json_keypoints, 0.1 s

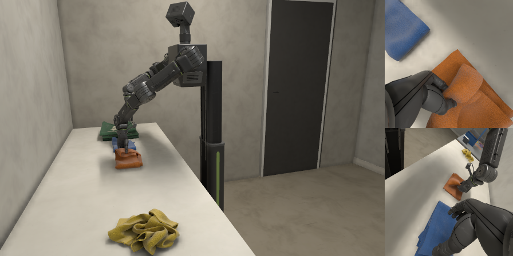R 370 -318 1002, -4 -23 -97, 17 96 -24, 70, tips 12 -2 104, 17 81 106, 3 80 105, -10 81 102, -23 80 90. L 434 15 856, -1 76 -65, 0 65 76, 3, tips 13 -32 104, 17 -48 106, 1 -46 105, -11 -43 103, -23 -41 92. Base. Camera 478 1566 1372, -27 -93 -24, -96 28 -2
{"right": {"points": [374.9, -289.9, 1118.5, 362.0, -360.9, 1012.7, 377.2, -274.9, 991.3], "thumb": [12.1, -1.8, 104.5], "index": [17.2, 81.1, 105.7], "middle": [3.1, 80.3, 105.5], "ring": [-10.4, 80.8, 102.3], "little": [-22.8, 80.0, 89.8]}, "left": {"points": [434.7, -76.2, 934.1, 433.8, 22.1, 864.4, 433.9, 7.4, 847.3], "thumb": [12.9, -31.7, 103.9], "index": [16.9, -48.1, 106.1], "middle": [0.5, -45.6, 105.1], "ring": [-11.3, -42.7, 103.3], "little": [-22.8, -41.4, 92.0]}, "base": [0.0, 0.0, 0.000]}

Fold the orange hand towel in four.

{"right": {"points": [374.9, -289.9, 1118.3, 362.0, -360.8, 1012.4, 377.1, -275.1, 991.1], "thumb": [12.1, -1.7, 104.5], "index": [17.2, 80.6, 105.7], "middle": [3.4, 80.2, 105.5], "little": [-23.2, 81.8, 88.9]}, "left": {"points": [433.4, -77.6, 930.8, 433.3, 20.9, 861.5, 433.3, 8.0, 846.1], "thumb": [18.7, -70.2, 79.5], "index": [16.3, -22.8, 93.5], "middle": [3.8, -34.5, 99.5], "ring": [-10.3, -38.8, 102.3]}}
